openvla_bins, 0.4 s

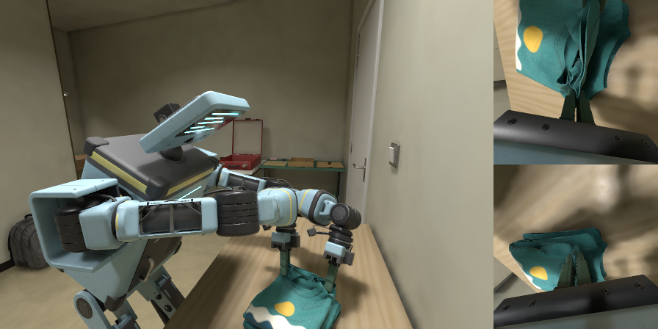R 123 340 740, -4 98 -18, 56 17 81, 6. L 238 353 668, -31 93 -20, 52 34 79, 5. Base. Camera 1346, -2 -98 -20

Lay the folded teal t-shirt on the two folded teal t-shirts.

131 134 134 128 128 128 10 131 134 134 126 127 130 0 128 128 128
